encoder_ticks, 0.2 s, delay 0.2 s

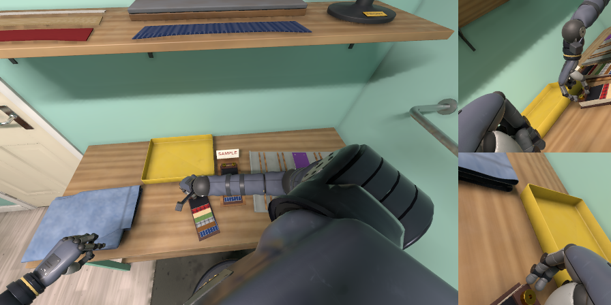R joints 15 31 -51 94 3 -54 49, 477 -149 50, 0 -1 -100, 99 12 0, 32, tips 15 24 124, 24 71 125, 7 70 125, -10 42 60, -22 40 55. L joints 6 47 -25 97 110 -48 -79, 451 176 191, 18 -46 -87, -30 81 -50, 0, tips 21 -44 80, 18 -48 125, 6 -44 75, -10 -40 66, -22 -38 60. Torso joints 871. Base. Head -42 52. Camera 106 -51 796, 46 -41 -79, -67 -74 0
2213,2400,1472,3120,2084,1434,2608,32,15,24,124,24,71,125,7,70,125,-10,42,60,-22,40,55,2111,2579,1767,3154,3297,1504,1154,0,21,-44,80,18,-48,125,6,-44,75,-10,-40,66,-22,-38,60,871,0,0,2048,1569,2639

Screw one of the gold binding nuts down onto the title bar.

2440,2531,1207,3049,2581,1713,2094,33,15,23,124,23,71,126,7,70,125,-10,41,65,-21,39,59,2110,2580,1767,3155,3297,1504,1155,0,21,-44,80,18,-48,125,7,-44,74,-10,-40,67,-22,-38,60,871,0,0,2048,1569,2638
